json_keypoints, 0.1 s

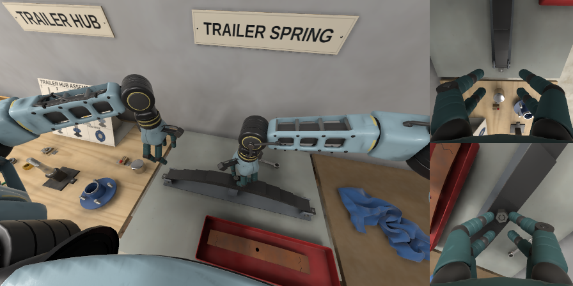R 389 -16 137, 0 0 -100, 82 57 0, 22, tips 19 -19 131, 19 19 131, -19 19 131, -19 -19 131. L 379 260 211, 0 0 -100, -100 0 0, 56, tips 19 36 131, 19 -36 131, -19 -36 131, -19 36 131. Base. Camera 129 20 608, 63 15 -76, 23 -97 0
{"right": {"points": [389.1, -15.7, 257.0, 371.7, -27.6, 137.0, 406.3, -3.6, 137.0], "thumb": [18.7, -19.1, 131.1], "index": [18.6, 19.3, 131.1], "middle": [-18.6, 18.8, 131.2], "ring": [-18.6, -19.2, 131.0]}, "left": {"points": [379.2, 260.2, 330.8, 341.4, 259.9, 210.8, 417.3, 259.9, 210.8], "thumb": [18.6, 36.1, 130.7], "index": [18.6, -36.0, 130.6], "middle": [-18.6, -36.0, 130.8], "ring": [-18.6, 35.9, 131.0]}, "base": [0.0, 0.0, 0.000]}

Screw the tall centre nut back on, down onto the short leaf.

{"right": {"points": [396.0, -8.0, 256.5, 389.0, -23.0, 136.5, 402.4, 6.8, 136.5], "thumb": [18.7, -14.1, 131.2], "index": [18.6, 15.0, 131.1], "middle": [-18.6, 14.4, 131.2], "ring": [-18.6, -14.9, 131.0]}, "left": {"points": [379.4, 260.0, 330.8, 341.0, 259.9, 210.7, 417.9, 259.9, 210.8], "thumb": [18.6, 37.0, 130.7], "index": [18.6, -36.3, 130.6], "middle": [-18.6, -36.3, 130.8], "ring": [-18.6, 36.0, 131.0]}}
